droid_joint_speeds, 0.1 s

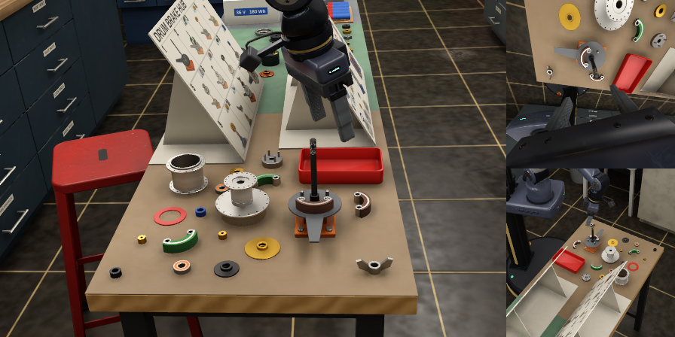R joints 31 33 79 -10 79 -38, 412 -252 183, -25 -5 -97, 19 -98 0, 73. Torso joints 518. Camera 682 545 573, -16 -86 -48, -97 22 -7

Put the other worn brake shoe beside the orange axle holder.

[-0.14, -0.12, 0.23, -0.25, -0.44, -1.55, 0.34, 0.000]
